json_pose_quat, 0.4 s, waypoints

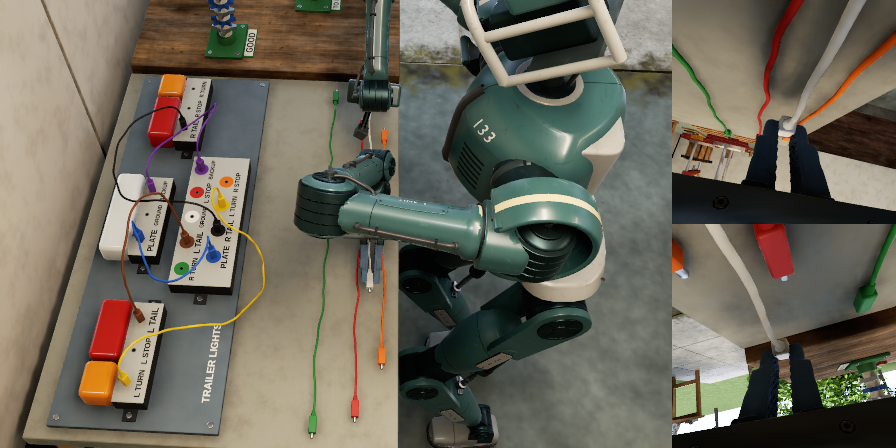R 283 -362 49, 0 -74 -67, 100 -4 5, 12. L 278 115 39, 0 76 -65, -100 -3 -3, 12. Base. Camera 314 802 1214, 2 -56 -83, -100 -5 0
{"right": {"position": [0.283, -0.362, 0.049], "rotation": [0.296, 0.666, 0.627, -0.275], "gripper": 0.012}, "left": {"position": [0.278, 0.115, 0.039], "rotation": [0.304, -0.654, 0.628, 0.292], "gripper": 0.012}, "base": [0.000, 0.000, 0.000]}

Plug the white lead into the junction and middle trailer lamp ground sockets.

{"right": {"position": [0.359, -0.324, 0.146], "rotation": [0.211, 0.789, 0.563, -0.124], "gripper": 0.000}, "left": {"position": [0.312, 0.124, 0.116], "rotation": [0.238, -0.744, 0.595, 0.188], "gripper": 0.000}}
